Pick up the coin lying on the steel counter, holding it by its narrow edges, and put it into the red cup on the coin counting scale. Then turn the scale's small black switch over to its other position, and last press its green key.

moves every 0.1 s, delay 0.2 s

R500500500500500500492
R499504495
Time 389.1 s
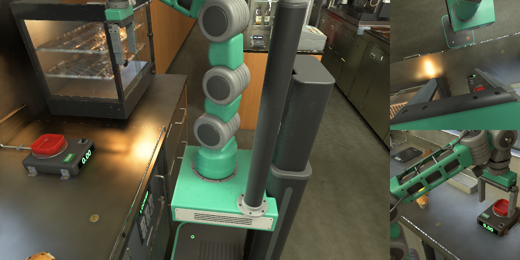C534 R443568455500600500488500401110e519529409

R498509487500500500484
R496516476
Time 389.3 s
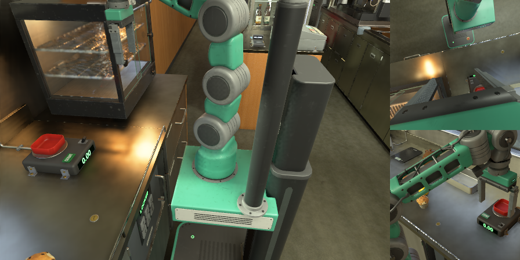C534 R443569455500600500488500401108e519529409

R494523467500500500488
R493527462
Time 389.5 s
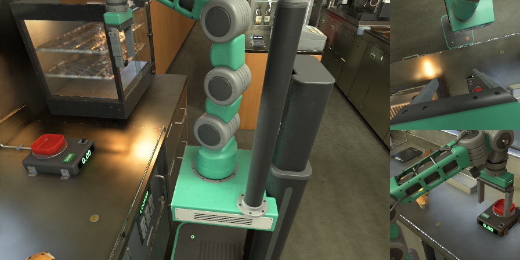C534 R442572450500600500488500401094e522529408

R492529459499500500492
R492530458
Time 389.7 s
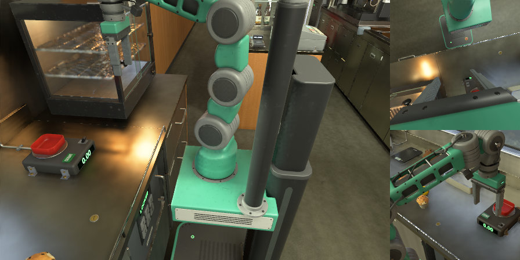C534 R441578441500600501488501401087e525529407

R492530458500500501492
R493530458
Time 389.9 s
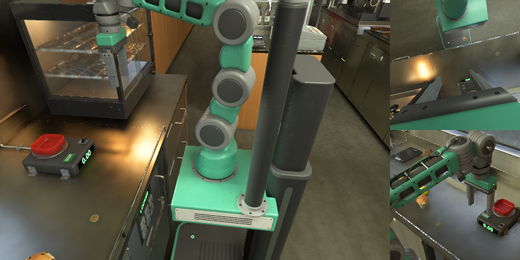C534 R439585432500600500488500401079e527530407

R493529457500500500492
R492528457
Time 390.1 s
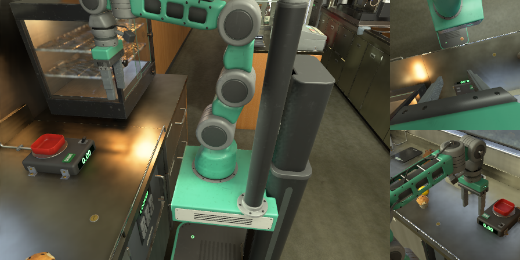C534 R438592423500600500488500401071e529530408

R492529458499500500492
R492531457
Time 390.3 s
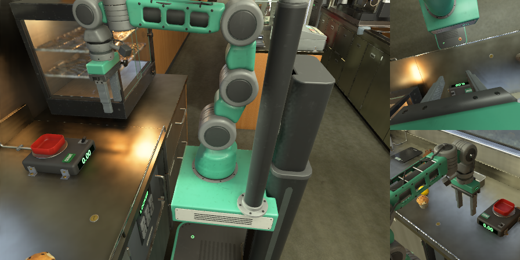C534 R436598414500600501488501401063e529530409

R491530457499500501492
R491530458
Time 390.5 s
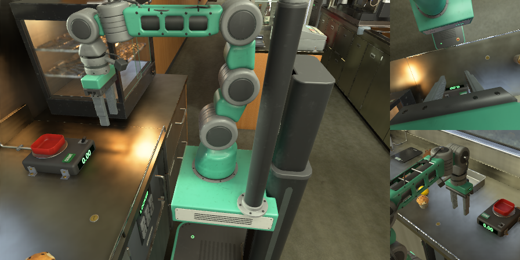C534 R435604405501600501488501401055e527530410

R492530458499500500492
R492531457
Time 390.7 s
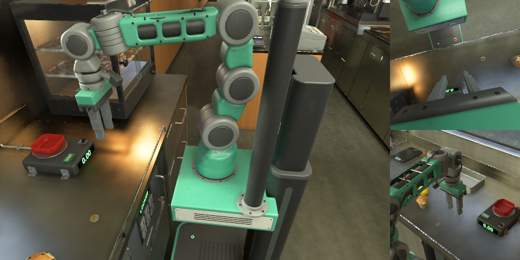C534 R433611396500600501488501401047e524530410

R491530457
R492531458
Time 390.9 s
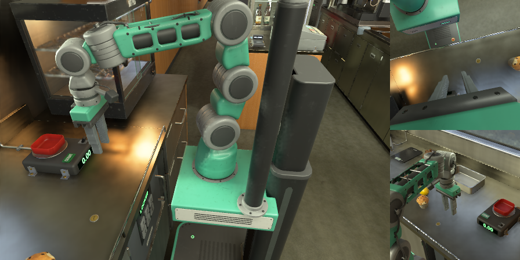C534 R431617386501600501488501401039e519530409

R492532459
R493536462
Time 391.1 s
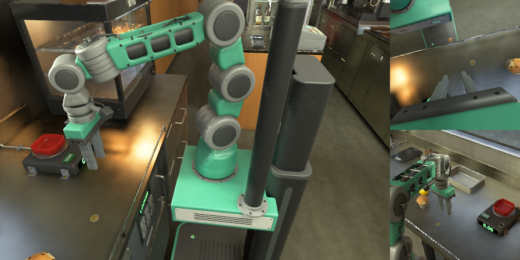C534 R430624377501600501488501401039e513531407

R494540467
R494543474
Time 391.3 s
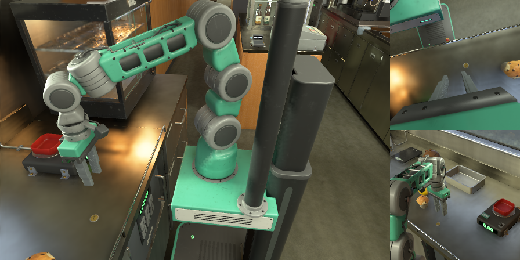C534 R428632369501600501488502401039e507532404

R495542482
R498537490
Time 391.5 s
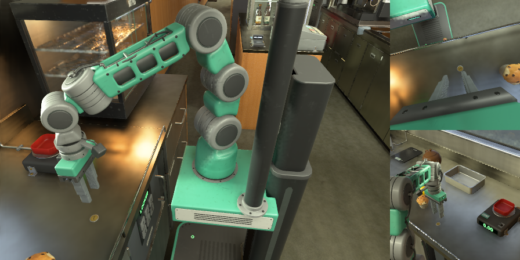C534 R427641363501600501488501401039e502534401

R499527495
R499516498
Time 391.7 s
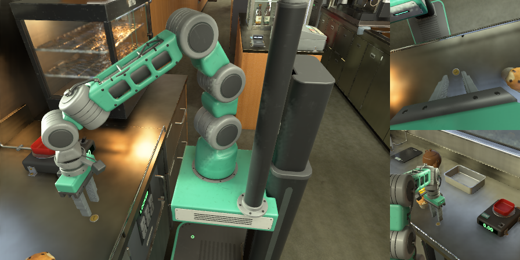C534 R427649361501600501488501401039e498536398

R499507500499500501500
hold
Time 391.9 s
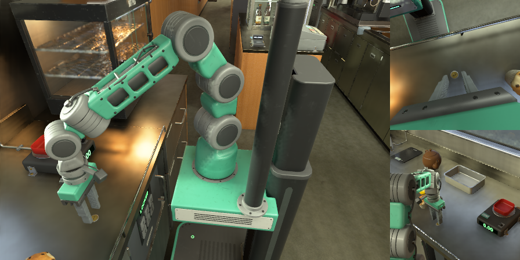C534 R427653360501600501488501401039e496536397

hold
hold
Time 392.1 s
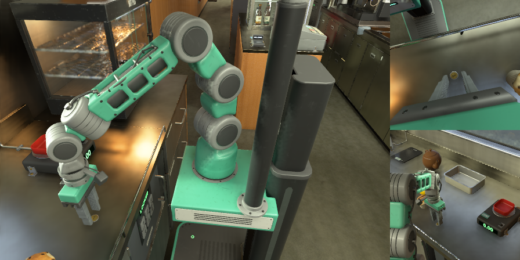C534 R427654360500600500488500401039e496536398

R500501500
R500503501
R500505501
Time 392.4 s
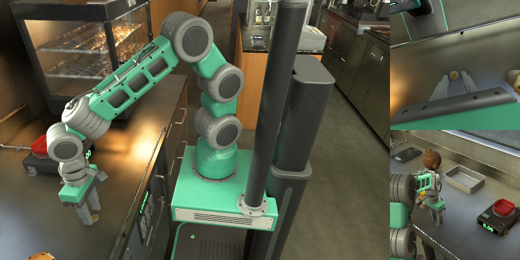C534 R426654360500600500488500401039e496536398

R501506501
R501506501
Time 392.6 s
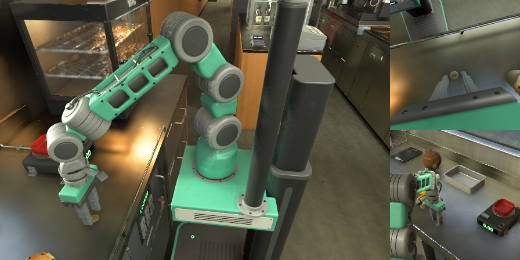C534 R426654361500600500488500401039e496537397

R500505501
R499505500
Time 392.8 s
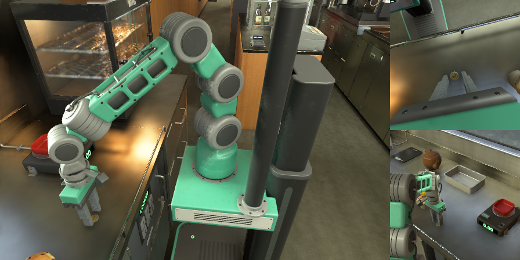C534 R427656361500600500488500401039e495537397

R500504500
R500503500
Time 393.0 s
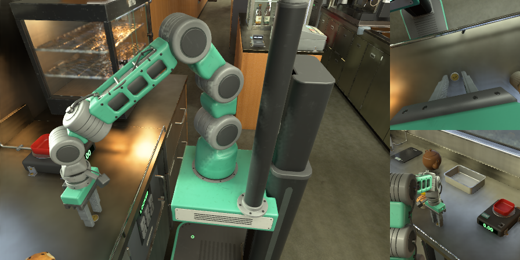C534 R427657361500600500488500401039e495537397

R500500500
hold
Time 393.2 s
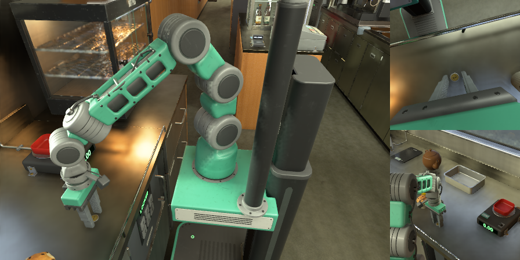C534 R427658361500600500488500401039e495537397

hold
hold
hold
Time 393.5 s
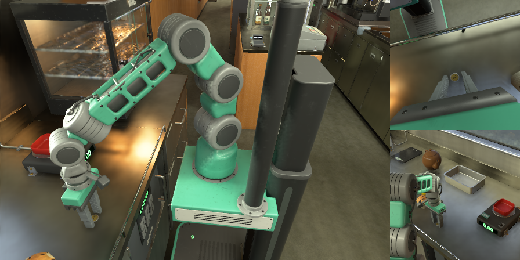C534 R427658361500600500488500401039e495537397

hold
R500500500500500500479
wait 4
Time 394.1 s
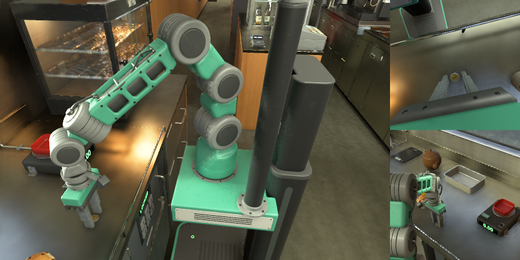C534 R427658361500600500488500401034e495537397

hold
hold
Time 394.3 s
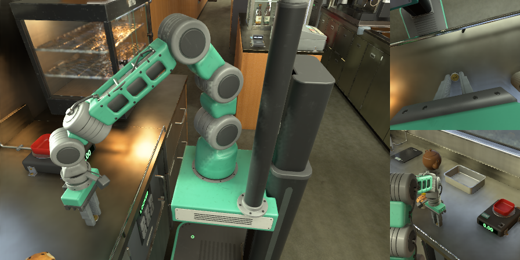C534 R427658361500600500488500401025e495537397

R500500500500500500493
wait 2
R500489500
R500477501
R497466504
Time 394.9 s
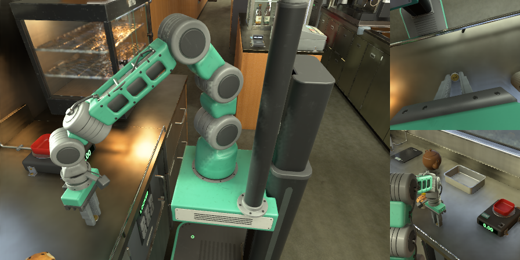C534 R427657361500600500488500401024e496537397

R494459507
R487456514
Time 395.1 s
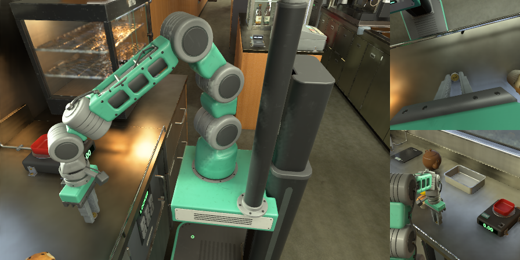C534 R427651361500600500488500401024e498535399

R480460522
R473470530
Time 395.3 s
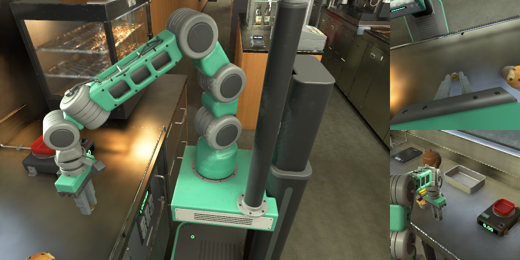C534 R425642363500600500488500401024e501534401

R468480535
R466491537
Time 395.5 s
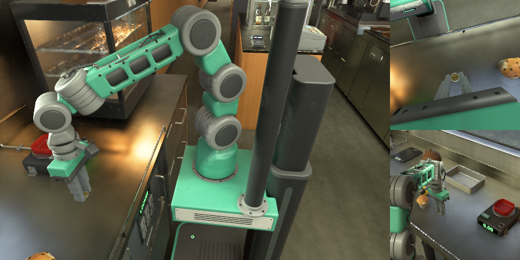C534 R420633368500600499488499401024e500534402

R465496538
R464500539
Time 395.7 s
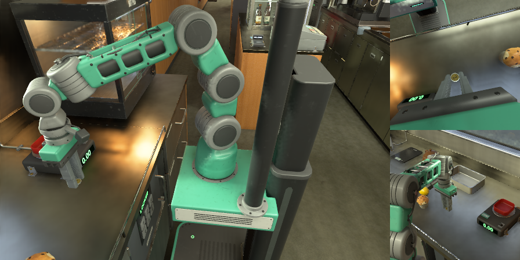C534 R413630376500600499488499401024e496534403

R464500539
R465501539
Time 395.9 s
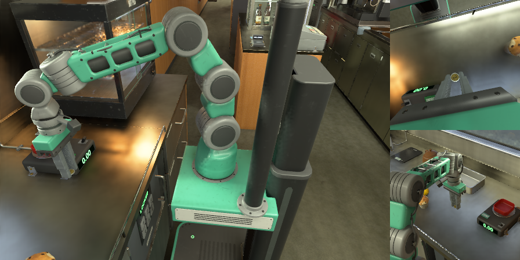C534 R405629385501600499488500401024e490536404

R465500539
R464501539
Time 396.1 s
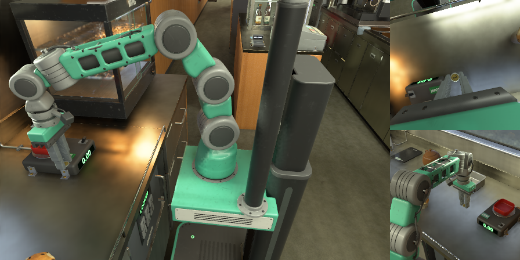C534 R397629393501600499488500401024e485539406

R464501539
R464500539
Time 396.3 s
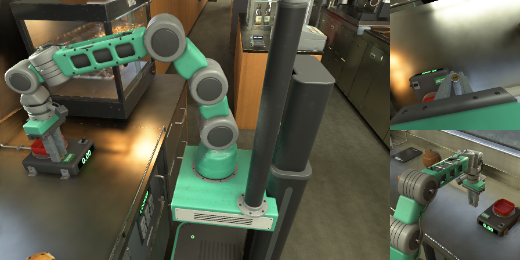C534 R390629402501600500488500401024e478542408

R465500538
R467502536
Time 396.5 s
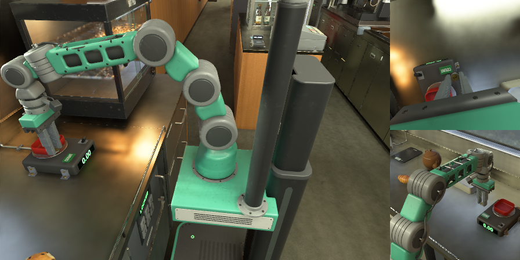C534 R382629410501600500488500401024e471546411

R470505532
R478508523
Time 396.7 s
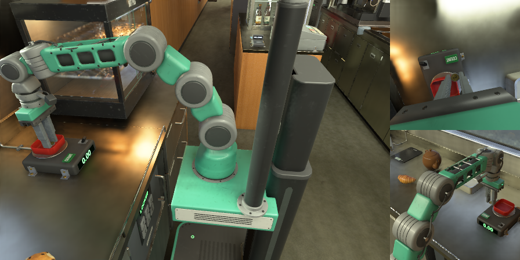C534 R374629418501600500488500401024e464552414

R486510514
R494507507
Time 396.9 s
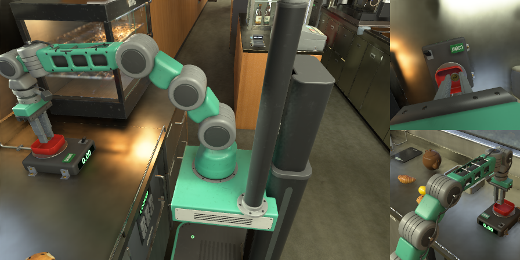C534 R368631425501600500488500401024e459557416

hold
hold
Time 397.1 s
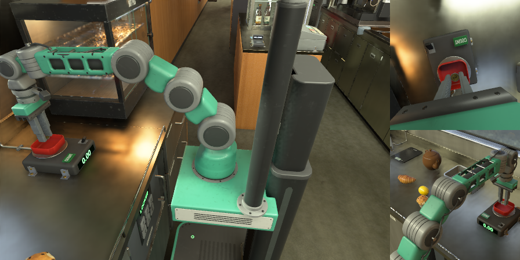C534 R366633427500600500488500401024e458559417

hold
R501504499
